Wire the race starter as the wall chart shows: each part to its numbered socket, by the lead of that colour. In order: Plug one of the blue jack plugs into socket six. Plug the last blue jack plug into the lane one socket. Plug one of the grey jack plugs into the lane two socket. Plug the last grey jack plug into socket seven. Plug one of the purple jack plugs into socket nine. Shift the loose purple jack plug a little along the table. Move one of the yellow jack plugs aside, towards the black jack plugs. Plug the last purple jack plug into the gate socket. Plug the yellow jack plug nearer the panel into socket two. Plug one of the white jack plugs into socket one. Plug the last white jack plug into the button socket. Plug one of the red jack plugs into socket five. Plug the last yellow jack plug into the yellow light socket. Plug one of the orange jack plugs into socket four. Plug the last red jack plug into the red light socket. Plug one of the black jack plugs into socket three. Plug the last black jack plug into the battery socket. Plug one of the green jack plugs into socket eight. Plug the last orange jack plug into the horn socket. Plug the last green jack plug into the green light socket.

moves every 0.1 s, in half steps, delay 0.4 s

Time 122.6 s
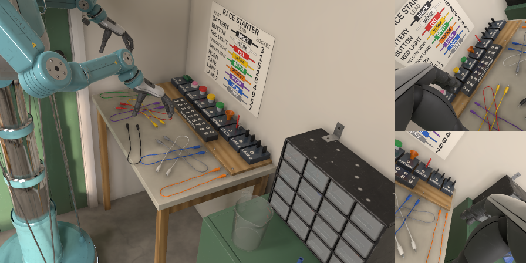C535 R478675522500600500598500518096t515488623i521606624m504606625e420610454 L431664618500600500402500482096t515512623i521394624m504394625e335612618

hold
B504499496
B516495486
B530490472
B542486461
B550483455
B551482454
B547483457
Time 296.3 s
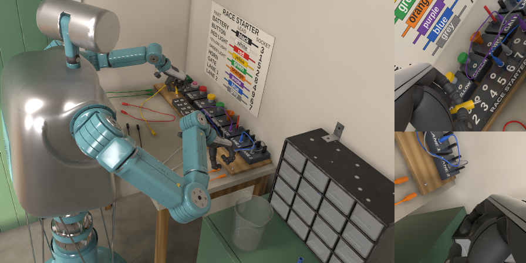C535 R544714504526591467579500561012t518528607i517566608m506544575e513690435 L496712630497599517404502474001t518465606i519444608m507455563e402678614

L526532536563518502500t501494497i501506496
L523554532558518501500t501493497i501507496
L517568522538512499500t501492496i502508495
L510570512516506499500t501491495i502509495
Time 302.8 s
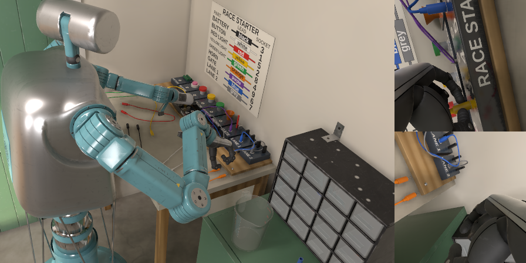C535 R544714504526591467579500561012t518528607i517566608m506544575e513690435 L507734646504555583400505501004t518467606i522441608m507455563e411690605

L501498497i498500499
L500494493m500499503
L498486487
L497472478i499500500
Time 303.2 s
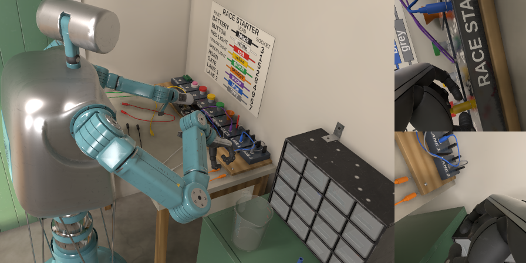C535 R544714504526591467579500561012t518528607i517566608m506544575e513690435 L507734646504555583400505501012t517472607i520434608m507457569e411690605

L498456475
L500438481
L499432479493502500500
L494440461471508502500
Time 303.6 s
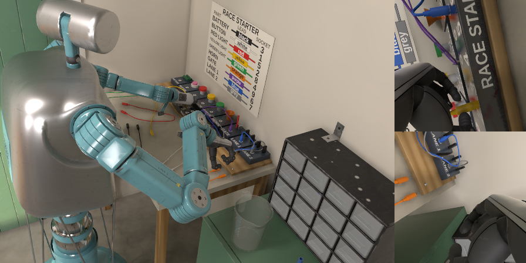C535 R544714504526591467579500561012t518528607i517566608m506544575e513690435 L507733645504555583400505501012t517472607i518434608m507456574e411690606

L488456434451512506500e481460529
L483472408439516506500e482464524
L481486393436518508500e484476515
L480496384436518511500e491486508
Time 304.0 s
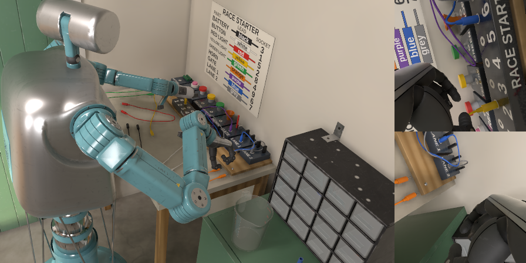C535 R544714504526591467579500561012t518528607i517566608m506544575e513690435 L507721639504557582400505502012t517472607i517434608m507456574e409686608

L481504379435518514500
L481510379436518515500
L481514379439518516500
L482520378439518516500
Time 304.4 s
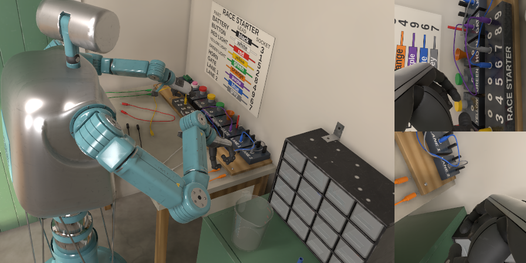C535 R544714504526591467579500561012t518528607i517566608m506544575e512690435 L504715620509585552401503512012t517472607i517434608m507456574e405679613

L484526379440518518500
L482532381444516520500
L483540382447516520500
L482550385449516521500
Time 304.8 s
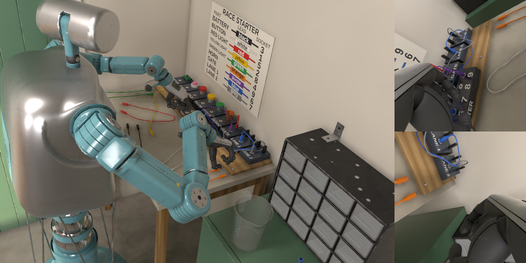C535 R544714504526591467579500561012t518528607i517566608m506544575e512690435 L499717592503600509403501524012t517472607i517434608m507456574e406680613

L482558392455514519500
L482564407467510515500
L485564429478508510500
L492552458
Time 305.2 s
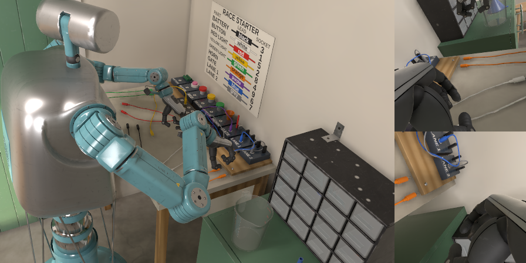C535 R544714504526591467579500561012t518528607i517566608m506544575e512689435 L494724565488594468407500536012t517472607i517434608m507456574e409688607

L495534482
L498516494
hold
L500500500
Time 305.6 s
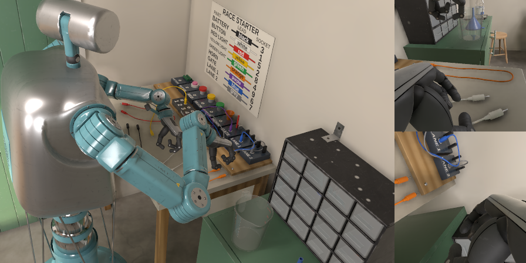C535 R544714504526591467579500561012t518528607i517566608m506544575e512689435 L490736544474581447410500544012t517472607i517434608m507456574e412698597

hold
L499500498
L493502490
L487506480
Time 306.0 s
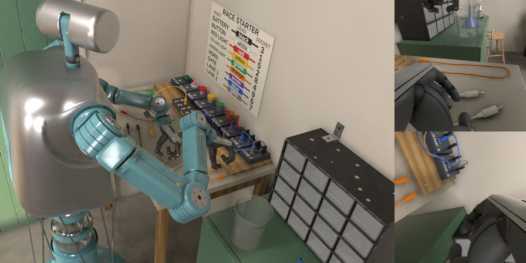C535 R544714504526591467579500561012t518528607i517566608m506544575e512689435 L490741541473580446410500545012t517472607i517434608m507456574e412700595

L484512472
L481516467
L482522469
L485524477
L491520487
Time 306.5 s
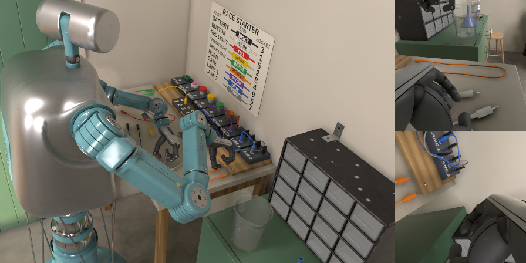C535 R544714504526591467579500561012t518528607i517566608m506544575e512689435 L488741538473580446410500545012t517472607i517434608m507456574e411700595

L497516495
L499514498
L500510500
hold
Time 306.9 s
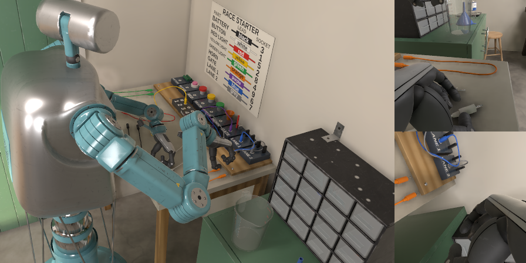C535 R544714504526591467579500561012t518528607i517566608m506544575e512689435 L484746533474580446410500545012t517472607i517434608m507456574e409703593

L500504500
Lt500499500i500502500
Lt500495500i501505500
L500504500
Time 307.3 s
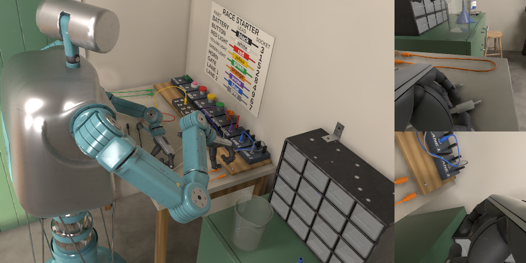C535 R544714504526591467579500561012t518528607i517566608m506544575e512689435 L484748532474580446410500545012t518472607i517434608m507456574e408703592

Li500505500
Li500505500
Lt499498500i500505500
Lt499498500i500505500
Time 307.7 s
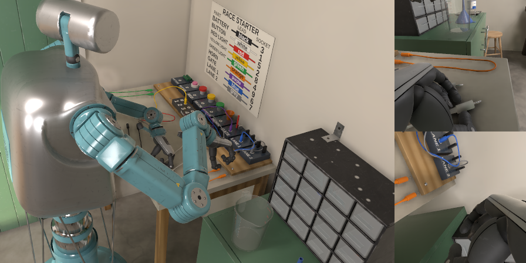C535 R544714504526591467579500561012t518528607i517566608m506544575e512689435 L484748532474580446410500545008t518470607i518437608m507456574e408703592

Lt499500500i500502500
Lt500498499i501503499
Lt500494497i501506497m500500497
Lt500490495i502509495
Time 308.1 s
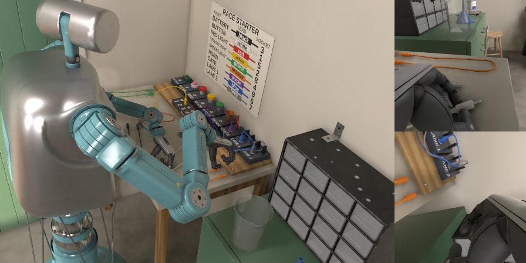C535 R544714504526591467579500561012t518528607i517566608m506544575e512690435 L484748532474580446410500545003t518467607i518442608m507456574e408704591

Lm500500497
Lm500500497
Li501509495m500500497
Lm500500497
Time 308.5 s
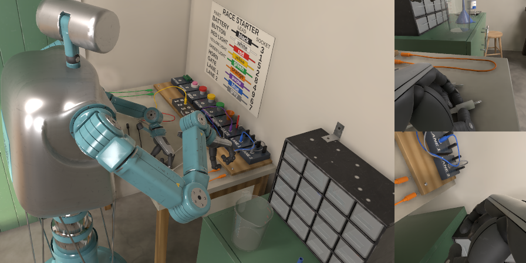C535 R544714504526591467579500561012t518528607i517566608m506544575e512690435 L484748532474580446410500544001t518466606i519444607m507456572e408704591

hold
L499494503t501491496m500500497
L501484504
L503466512t500493497i501507497m500500497
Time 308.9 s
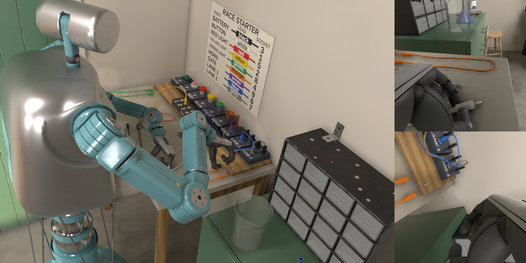C535 R544714504526591467579500561012t518528607i517566608m506544575e512689435 L484748532474580446410500545000t518465606i519444607m507456568e408704591

L504450524t500496498i501504498m500500497
L505436544509496496500m500499498
L508426564522488490500i501505498
L510424584533482485500t500495498i501506497
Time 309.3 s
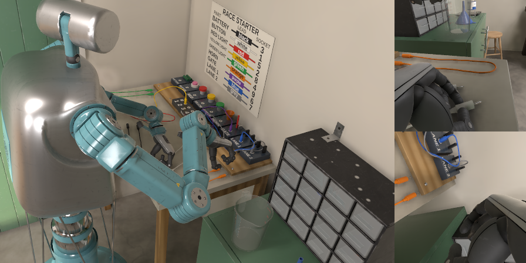C535 R544714504526591467579500561012t518528607i517566608m506544575e512690435 L484746533474580446410500545000t518465606i519444608m507456565e408703592

L512428599540480484500t500494497i501507496
L513436608542480484500t500493497i501508496
L515442612545478485500t501491496i502508495
L516450613546478487500t501490495i502509494
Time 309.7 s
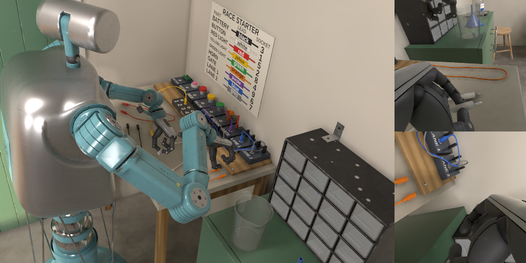C535 R544714504526591467579500561012t518528607i517566608m506544575e512689435 L486732544481587455408500539001t518466606i519444608m507455563e407697599

L516456616547478488500
L517462618548476490500i501509495
L517466618549476492500
L518474619552476495500
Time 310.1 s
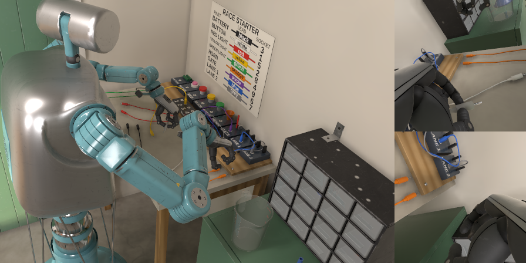C535 R544714504526591467579500561012t518528607i517566608m506544575e512689435 L490719569497599484403501524001t518465606i519444608m507455563e402686609

L521480620553476497500
L522488622554478498500e518488505
L522496622555478500500e523492502
L523506623553476501500
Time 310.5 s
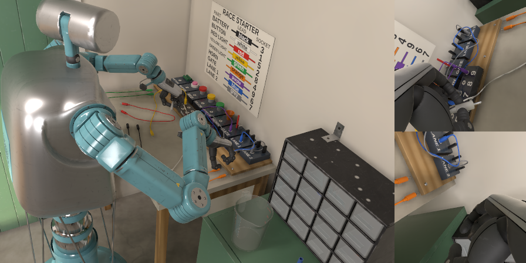C535 R544714504526591467579500561012t518528607i517566608m506544575e512689435 L494711596504598520400503507001t518465606i519444608m507455563e401679614

L522516622553476504500
L520534616552478507500
L521554606548480507500
L516566580532488505500
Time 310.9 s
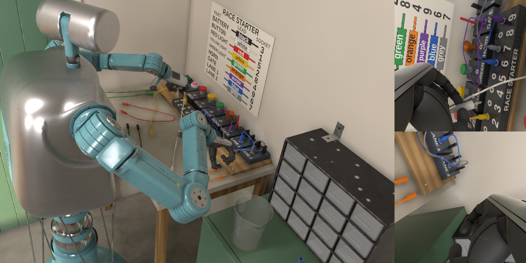C535 R544714504526591467579500561012t518528607i517566608m506544575e513690435 L498708625498583556401504490001t518465606i519444608m507455563e405676615

L511568550515496505500
L504558524
L500542507
L500524500t501491496
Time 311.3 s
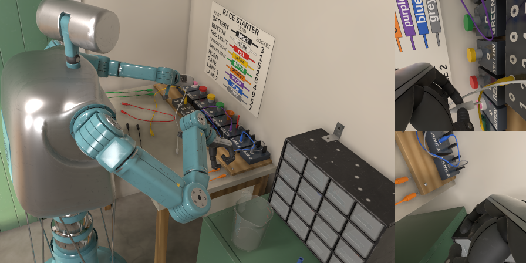C535 R544714504526591467579500561012t518528607i517566608m506544575e513690435 L502715650484559579403506476001t518465606i519444608m507455563e413680611

Lt500494497i501506497
Lt501495498i501505498
hold
hold
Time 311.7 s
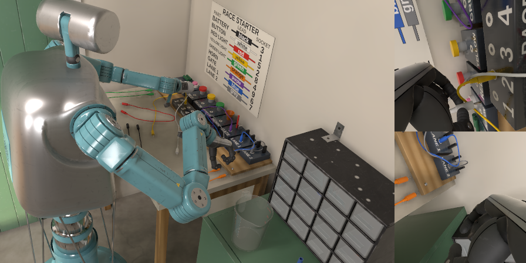C535 R544714504526591467579500561012t518528607i517566608m506544575e513690435 L502725655482555581403506475001t518465606i519444608m507455563e416684608

hold
hold
hold
hold
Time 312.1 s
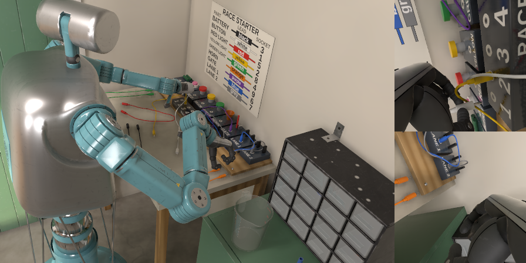C535 R544714504526591467579500561012t518528607i517566608m506544575e513690435 L503725655482555581403506475001t518466606i519444608m507455563e416684608

hold
L501502497501500497500t500494498i501506497
L501506497
L501510497498500497500
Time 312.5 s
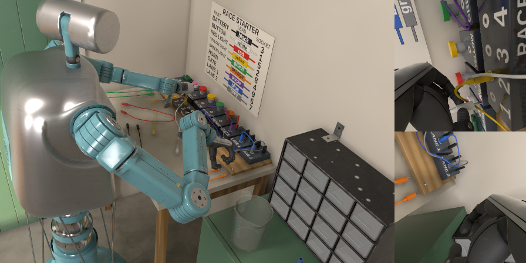C535 R544714504526591467579500561012t518528607i517566608m506544575e513690435 L503725655482555581403506475001t518466606i519444608m507455563e416684608

L501512497496500498500t501494497
L501512497
L501512497
hold
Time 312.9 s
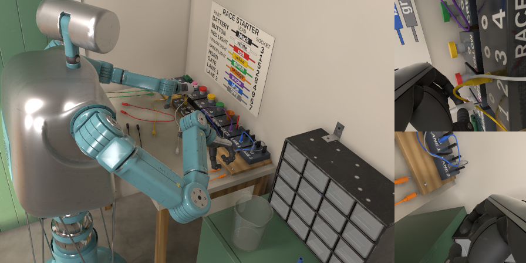C535 R544714504526591467579500561012t518528607i517566608m506544575e513690435 L503726654483556581403507475001t517466607i519444608m507455563e416685607

L500506500
L500508500
L500510500
L500510500
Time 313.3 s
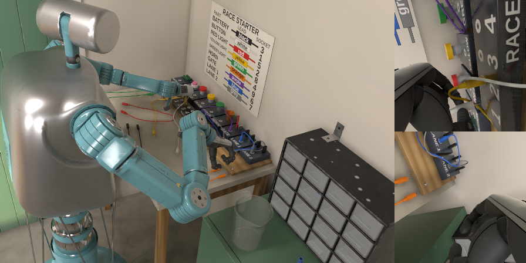C535 R544714504526591467579500561012t518528607i517566608m506544575e513690435 L503729654483557581403507475001t518466606i519444608m507455563e416686607

L499510498
L499510498
L498512501t501493497i502507496
L498512501t501491496i502509495
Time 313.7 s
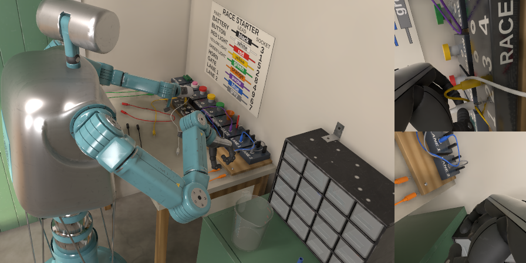C535 R544714504526591467579500561012t518528607i517566608m506544575e513690435 L503730654484557581403507475001t518466606i519444608m507455563e416686606

Lt502490495
Lt502489495i501511494
Lt502488494i502512493
Lt502487494
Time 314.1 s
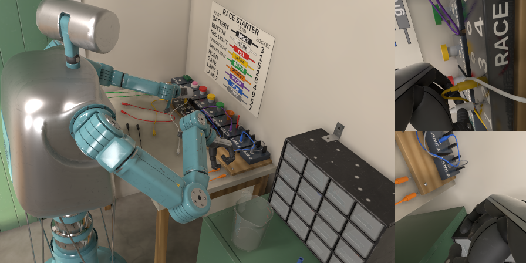C535 R544714504526591467579500561012t518528607i517566608m506544575e513690435 L503731654484557581403508475001t517465606i519444608m507455563e417687606

hold
hold
hold
L497510499t502486492i503514491e499496503
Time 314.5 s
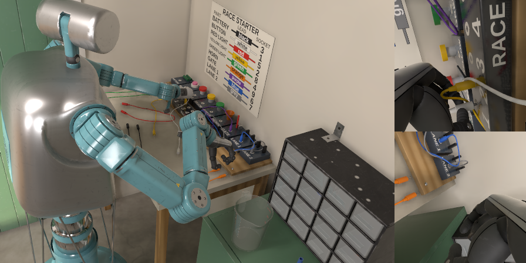C535 R544714504526591467579500561012t518528607i517566608m506544575e513690435 L503732654484557581403508475001t517465606i518444608m507455563e417687606

L494516499t502484491i503515490
L494520499t503484491
L494524499i503516490
L494526499
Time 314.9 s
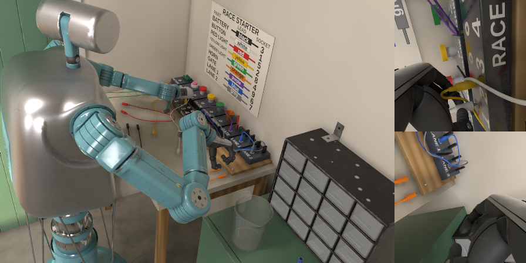C535 R544714504526591467579500561012t518528607i517566608m506544575e513690435 L503732654484557581403508475000t517465606i519444608m507455563e417687606

L494528499
L494528499
L494524499
L493524497
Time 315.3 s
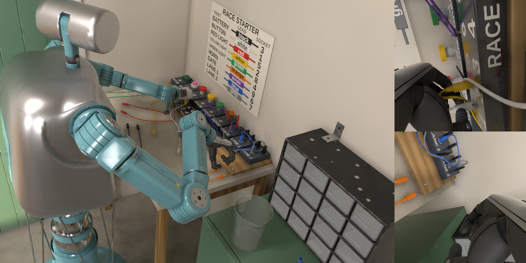C535 R544714504526591467579500561012t518528607i517566608m506544575e513690435 L502733654484557581403508475000t516465606i519444609m507455563e417687606

L494522499
L497512499
L498504501
L500502500
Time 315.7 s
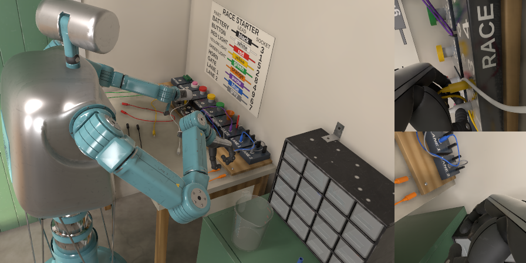C535 R544714504526591467579500561012t518528607i517566608m506544575e513690435 L502734654484557581404509475000t515464606i519444609m507455563e417687605

hold
hold
L500500500500500500500
hold
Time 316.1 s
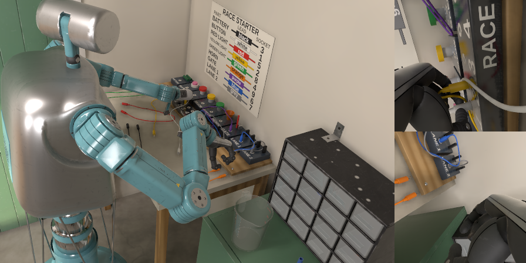C535 R544714504526591467579500561012t518528607i517566608m506544575e513690435 L502734654484557580403508475000t516464606i519444609m507455563e417687605

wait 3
Lt503488494i502512492m500501502
Lt502497498i500501496m500501506
Lt501505500i499492499m499501507
Lt501507501i498490500m499500506
Lt501508502i498490501m500500506
Lt500504500i498493500m500501504
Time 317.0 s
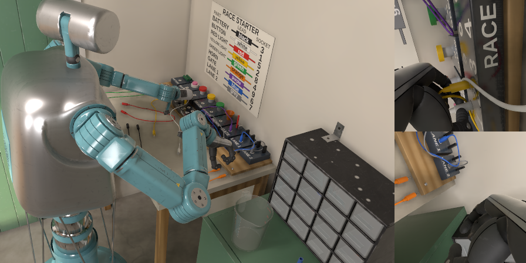C535 R544714504526591467579500561012t518528607i517566608m506544575e513690435 L503734654484557580403508475000t516465606i519444609m507455563e417687605

Li500498500m500500502
Li500501500m500500501
L501498497i500502500
L502494492i500502500
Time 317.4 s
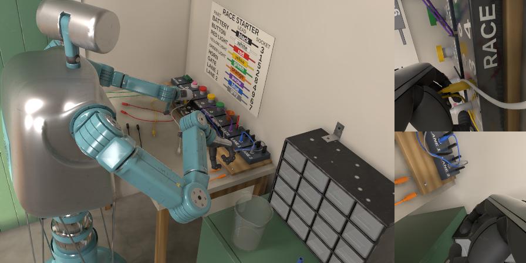C535 R544714504526591467579500561012t518528607i517566608m506544575e513690435 L503734654484557580403508475011t517471607i517434608m506456571e417687605

L502482484
L504466476
L505448478
L502438482
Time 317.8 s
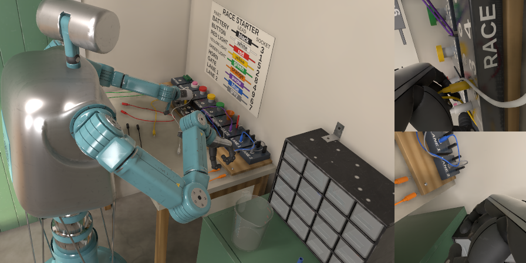C535 R544714504526591467579500561012t518528607i517566608m506544575e513690435 L503734653484557580403508475013t517472606i517433608m506457574e417687605

L498434482487504499500
L490438478471510495500
L484446465455516493500
L481456453445520493500
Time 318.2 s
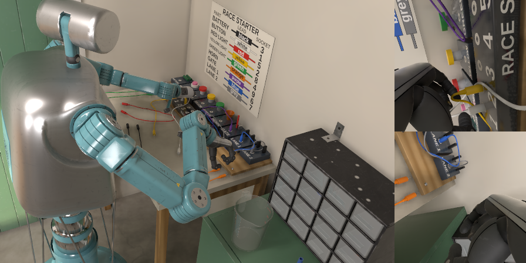C535 R544714504526591467579500561012t518528607i517566608m506544575e513690435 L503727649484557580403508475012t517472606i517434608m506457574e416686607

L478462445440522496500e453458531
L477468439438522497500
L476470437438522500500
L477474436437522503500
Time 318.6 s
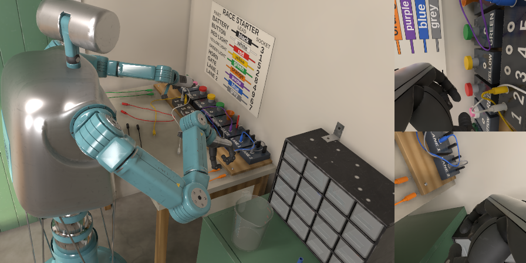C535 R544714504526591467579500561012t518528607i517566608m506544575e513690435 L502714643491572569402506481012t517472606i517434608m506457574e410680612

L479476435437524503500
L479480435438524504500
L479482435439522509500
L479484435440522510500
